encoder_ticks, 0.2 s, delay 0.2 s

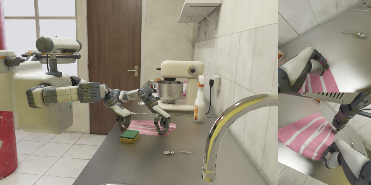R joints 101 19 -99 120 -120 88 -75, 396 15 924, -1 0 -100, 100 -1 -1, 0, tips 16 40 123, 17 55 124, 6 45 63, -10 43 56, -22 42 51. L joints 71 15 -59 71 50 -70 47, 592 -11 923, -5 -27 -96, -99 10 2, 0, tips 17 -41 122, 17 -55 123, 7 -45 62, -10 -43 56, -22 -42 51. Torso joints 518. Camera 610 -1075 1333, -12 97 -19, 99 13 2
3192,2266,917,3416,683,3050,1189,0,16,40,123,17,55,124,6,45,63,-10,43,56,-22,42,51,2855,2219,1376,2855,2613,1247,2585,0,17,-41,122,17,-55,123,7,-45,62,-10,-43,56,-22,-42,51,518

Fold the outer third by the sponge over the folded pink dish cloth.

3211,2255,941,3401,718,3063,1175,0,17,52,119,19,44,120,6,45,62,-11,43,56,-21,42,51,2871,2230,1390,2867,2626,1226,2579,0,16,-44,122,16,-52,123,7,-45,62,-10,-43,56,-21,-41,52,518
